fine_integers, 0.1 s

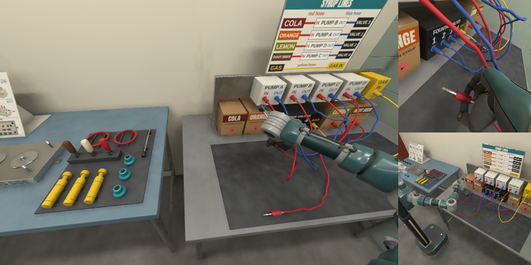R 556 -392 88, 25 3 -97, 13 -99 0, 3, tips 17 34 105, 18 59 108, 6 46 63, -10 43 56, -22 41 51. Base. Head -6 41. Camera 136 -12 566, 75 -8 -66, -10 -99 0
55592,-39207,8831,-30929,-2023,-3948,341,1658,3399,10536,1842,5929,10813,647,4550,6251,-991,4302,5597,-2166,4138,5133,0,0,0,-1036,7155

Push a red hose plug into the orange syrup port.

58918,-39364,7022,-31129,-266,-3954,0,2077,5655,9162,2360,3629,9103,648,4553,6242,-1024,4247,5616,-2129,4138,5136,-2,-15,1,-1035,7167
